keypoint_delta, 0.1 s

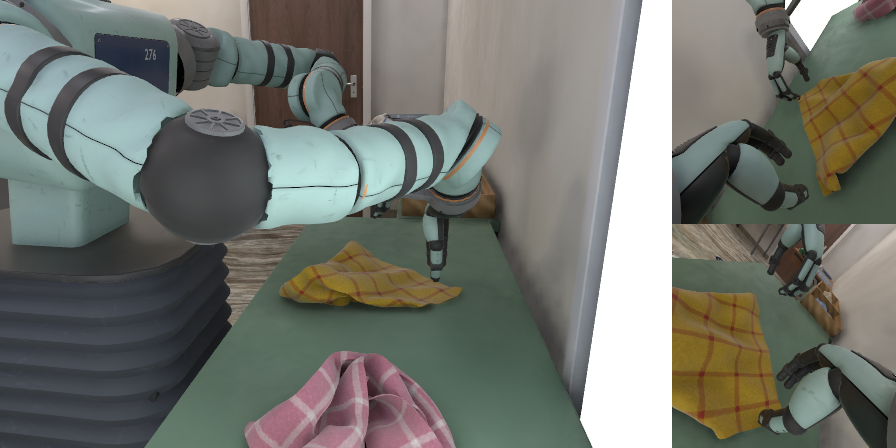R 130 253 637, -1 100 0, 17 0 99, 37, tips 13 15 104, 18 65 105, 3 65 105. L 41 218 800, -1 100 0, -86 -1 51, 34, tips 12 -16 104, 18 -63 105, 4 -63 105. Base. Camera 297, 0 29 96, 100 1 0

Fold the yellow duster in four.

R500508504503500507500499498t500500500i500500500m500500500 L491514490502501496497501506t500500500i500500500m500501500 B500500500
